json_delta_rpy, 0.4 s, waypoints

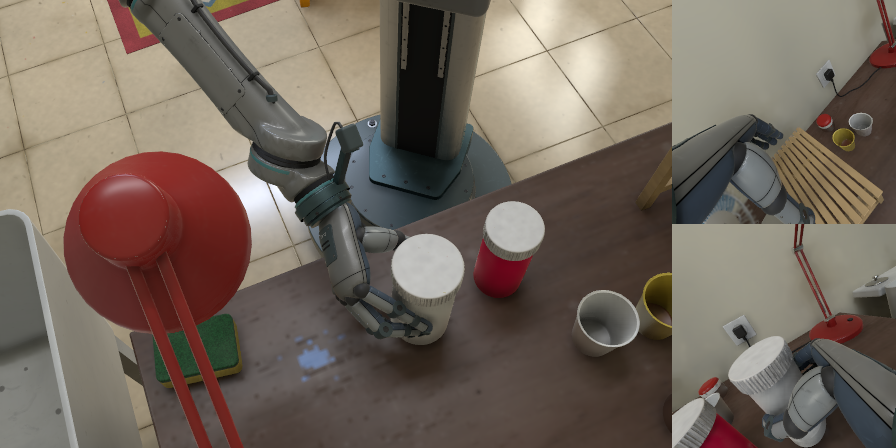R 589 169 86, -7 90 -42, 100 8 0, 60, tips 14 10 123, 20 85 123, 4 85 123, -13 84 120, -28 84 106. L 364 476 304, 0 0 -100, -89 -45 0, 93, tips 15 10 122, 21 -103 119, 4 -105 123, -13 -106 119, -28 -102 98. Camera 871 210 782, -42 -21 -88, -33 94 -6

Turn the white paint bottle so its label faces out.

{"right": {"position": {"x": 20.0, "y": 4.4, "z": 2.4}, "rotation": {"roll": -0.1, "pitch": 0.0, "yaw": 14.3}, "grip": 0.49, "thumb": {"thumb_x": 2.9, "thumb_y": 25.8, "thumb_z": -5.0}, "index": {"index_x": 0.0, "index_y": -11.2, "index_z": 0.0}, "middle": {"middle_x": 0.0, "middle_y": -4.2, "middle_z": -1.0}, "ring": {"ring_x": 0.1, "ring_y": -1.3, "ring_z": 0.0}, "little": {"little_x": 0.0, "little_y": -0.5, "little_z": 0.2}}, "left": {"position": {"x": 0.2, "y": -0.4, "z": 0.1}}}
